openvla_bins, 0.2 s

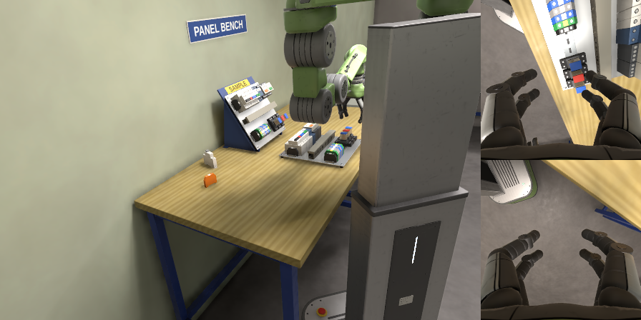R 745 -202 1387, 10 90 42, 5 -43 90, 64, tips 19 -40 146, 18 40 146, -18 40 146, -18 -40 146. L 488 -187 1348, 11 89 44, -61 -29 74, 75, tips 18 46 147, 18 -45 147, -18 -45 147, -18 45 147. Base. Camera 614, -10 -90 -42

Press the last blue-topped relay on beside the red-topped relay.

128 128 128 128 128 128 130 128 128 128 128 128 128 128 128 128 128 128 128 125 134 116 129 138 133 152 128 128 128 128 128 128 128 128 128 128 128 128 128 128 128
